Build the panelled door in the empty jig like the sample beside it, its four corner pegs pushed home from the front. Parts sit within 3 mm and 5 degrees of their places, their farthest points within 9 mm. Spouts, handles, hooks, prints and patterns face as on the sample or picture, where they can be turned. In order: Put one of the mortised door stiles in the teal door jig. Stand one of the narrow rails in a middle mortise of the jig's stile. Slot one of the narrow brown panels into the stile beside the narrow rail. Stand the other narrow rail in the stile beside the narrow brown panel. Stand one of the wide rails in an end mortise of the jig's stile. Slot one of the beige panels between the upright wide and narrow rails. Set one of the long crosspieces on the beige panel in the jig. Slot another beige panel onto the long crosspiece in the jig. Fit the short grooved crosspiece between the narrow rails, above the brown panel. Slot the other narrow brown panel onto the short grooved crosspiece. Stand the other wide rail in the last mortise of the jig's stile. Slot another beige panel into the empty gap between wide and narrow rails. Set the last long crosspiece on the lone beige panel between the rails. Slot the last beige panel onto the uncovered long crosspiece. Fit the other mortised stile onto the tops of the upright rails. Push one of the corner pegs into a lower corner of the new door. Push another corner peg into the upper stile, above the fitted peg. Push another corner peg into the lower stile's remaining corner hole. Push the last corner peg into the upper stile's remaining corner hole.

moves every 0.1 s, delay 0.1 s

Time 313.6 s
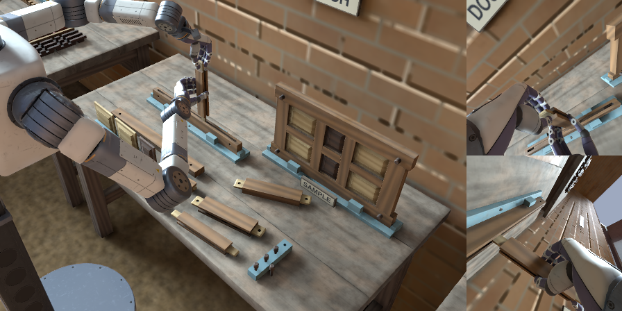C541 R467731590570513570429511569029t515524624i521569625m504567626r488565622l472565609e455718458 L469705590500600500429500430010t515465624i521440625m504441625r488442622l472440610e370659595

Lt500496500i500505500m500504500r500506500l500506500
Lt500499500i500503500m500499500
Lt501489496i500505498m500502499r500501500l500500499
Lt503476490i499511495m501506497
Lt504468484i499516492m501509496l500499500
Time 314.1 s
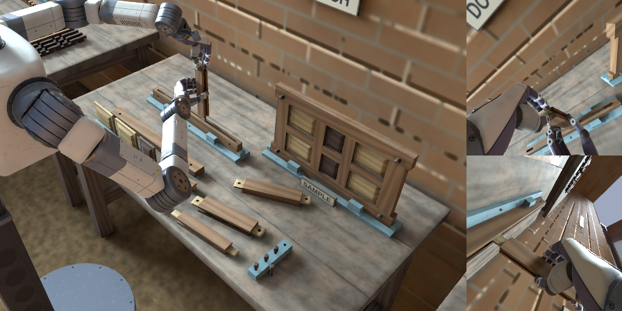C541 R467731589570513570429511569029t515524624i521569625m504567626r488565622l473565609e455718458 L469706590500600500429500430004t515462624i521443626m504443625r488448622l472446609e370660595

Lt504471485i499517492
Li499518492m500511495r500501500l500501500
hold
Lt503472486
hold
hold
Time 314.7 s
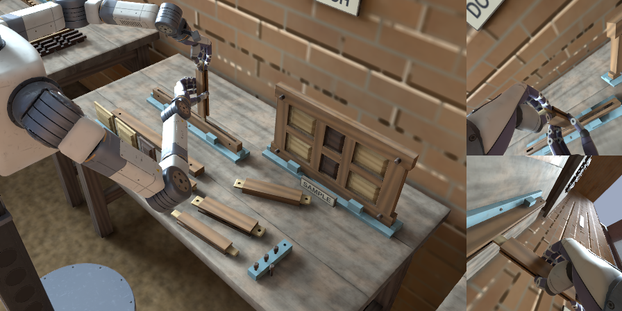C541 R467731589570513570429511569029t515524624i521569625m504567626r488565622l473565609e455718458 L468706590500600500429500429002t516460623i525444625m504443625r488449622l472446609e370660595

R498499501 L501499499
R497499501 L501500499
R497500501 L501503499
R497501501 L500507499
R498502501 L500511499499501501500
R498502501 L499513500i495518492
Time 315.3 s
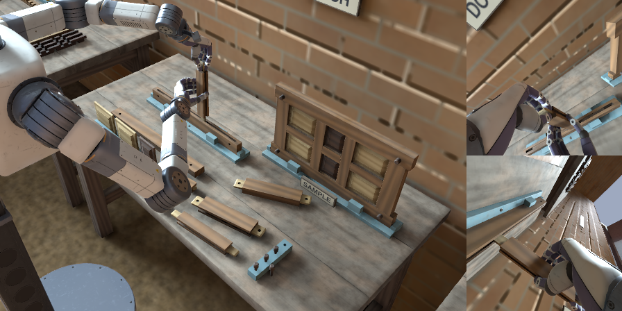C541 R467732590570514570429511569029t516524624i521569625m504567626r488564622l473564609e455718458 L469706590500600500429500429001t516460623i525444625m504443625r488449622l472446609e370661595

R499500500t497519495r500496499
R499499500
R500497500 L500501500500500500500t501470485i491519491m501509496
R500497500 L500496500
L500495500
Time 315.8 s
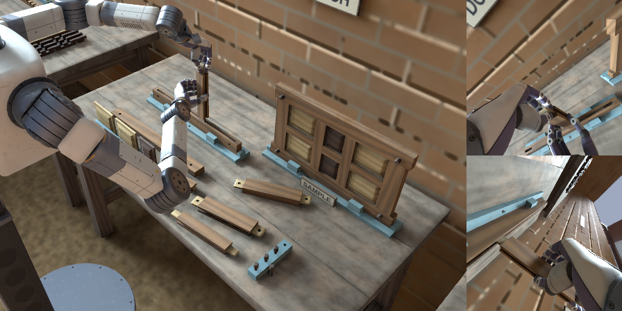C541 R467733589570514570429511569029t517524624i521569625m504567626r487564622l473564609e454719458 L469708590499600500429499430001t519460624i528444625m504445624r488449622l472446609e370662594

hold
Rt496518495m501496498r501497499
hold
L500499500500500499500t500471485i493521489
hold
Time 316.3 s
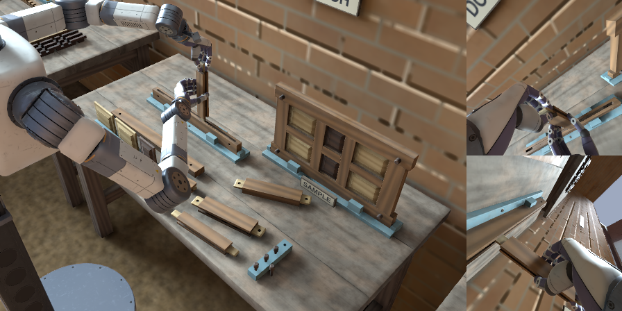C541 R467732589570513570429511569029t516524624i521569625m504567625r488564622l473564609e454719458 L469707590499600500429499430001t518460624i526444625m504444625r488449622l472446609e370661594

hold
Rm500496499r500495498 Lt501479491i498515494m501509496
Lt502480492i499514495m501509496
Rt498509498i500495499m500498500r500498499l500500501 Lt502479491i499514494
Rt501500500i500500501m501500500r501500500l501500500 Li499515494
Rt500498500i500502500m500502500r500502500l500502500 Lt502477490m501509495
Rt500496500i500504500m500504500r500504500l500503499 Li499515493
Rt499491500i500509500m500510500r500512500l499513500 Lt502476489i499516493
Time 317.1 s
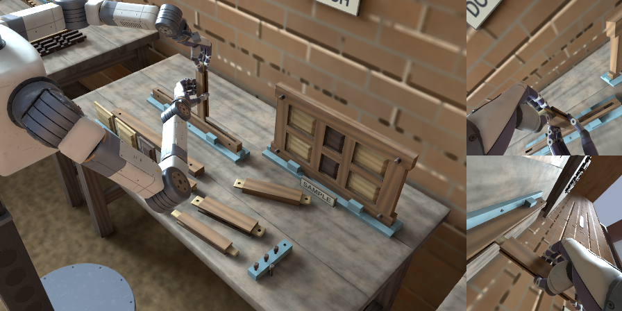C541 R467732589570513570429511569032t516523624i521571626m505568625r488566622l473566609e455719458 L469707590500600500429500430002t516461624i521444625m504443625r488449622l472446609e370661595

Ri500509500m500511500r500512500l500514500
R499500500t500495500i500504500m500507500r500509499 L500501499t502475489
Rt500499500m499502500 L500504500t502475488i498517492m501510495
L501508500500501501500t502474488
Rm500499500l500501500 L501514501t503472487i497519492
